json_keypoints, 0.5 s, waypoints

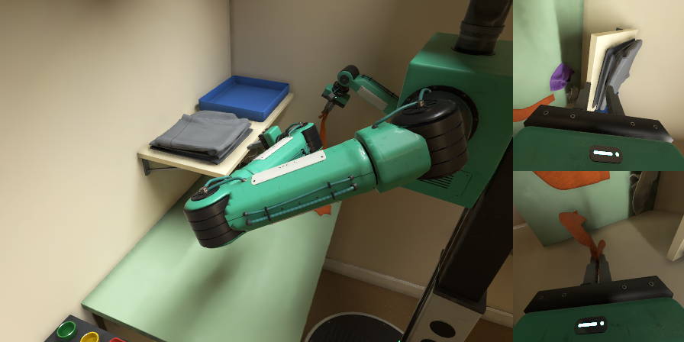R 532 -550 319, 39 -14 -91, 91 16 37, 4. L 531 76 415, 85 -11 -52, 53 9 84, 30. Base. Camera 63 836 953, 43 -71 -56, -85 -53 2
{"right": {"points": [484.4, -532.8, 428.1, 520.6, -552.0, 314.7, 542.7, -548.2, 323.7]}, "left": {"points": [429.3, 88.8, 477.5, 544.1, 77.7, 436.2, 517.9, 73.4, 394.3]}, "base": [0.0, 0.0, 0.000]}

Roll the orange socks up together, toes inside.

{"right": {"points": [474.5, -521.1, 443.6, 510.3, -539.0, 329.9, 531.7, -534.4, 338.3]}, "left": {"points": [429.3, 88.8, 477.7, 544.1, 77.6, 436.4, 517.9, 73.3, 394.5]}, "base": [0.0, -0.1, 0.000]}
